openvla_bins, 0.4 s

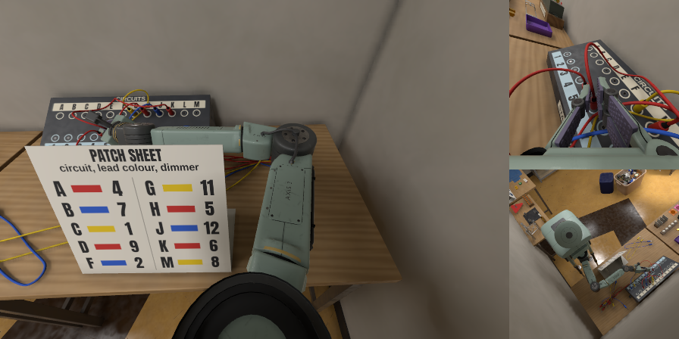R -466 -130 614, -79 -22 58, 41 -89 21, 10. Base. Head -2 47. Camera 1314, 0 -68 -73

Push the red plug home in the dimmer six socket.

128 130 136 128 128 128 21 128 128 128 128 128
